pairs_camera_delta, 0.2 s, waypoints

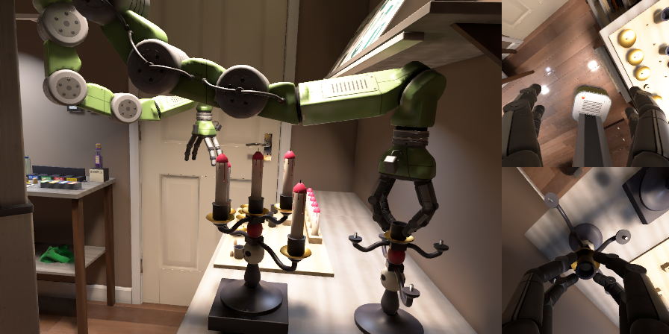R 282 109 656, -4 99 17, -75 -14 65, 23, tips 18 -19 147, 18 19 146, -18 19 147, -18 -19 146. L -182 -28 1324, -4 98 17, 77 14 -62, 126, tips 18 74 147, 18 -74 147, -18 -74 147, -18 74 147. Base. Camera 1217, 4 -98 -17

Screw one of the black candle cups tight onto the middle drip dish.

R: position x=+0 y=+1 z=+1 rotation rx=+1.5 ry=-31.4 rz=-5.3 grip=-1 thumb thumb_x=+0 thumb_y=+2 thumb_z=+0 index index_x=+0 index_y=-1 index_z=+0 middle middle_x=+0 middle_y=-2 middle_z=+0 ring ring_x=+0 ring_y=+1 ring_z=+0 | L: position x=+0 y=+0 z=+0 | base forward=+0 left=+0 turn_left=+0.0
